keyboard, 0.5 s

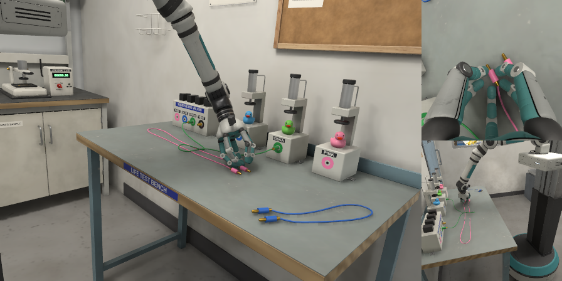R 125 329 954, 37 80 -47, -50 60 62, 30, tips 0 -23 147, 22 -7 147, 14 19 147, -14 19 147, -22 -7 146. Base. Camera 358, 2 27 96, 100 -7 0

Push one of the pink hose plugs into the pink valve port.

> d1 f6 s1 x20 thumb 0 8 0 index -8 2 0 middle -7 -9 0 ring 7 -9 0 little 11 3 0
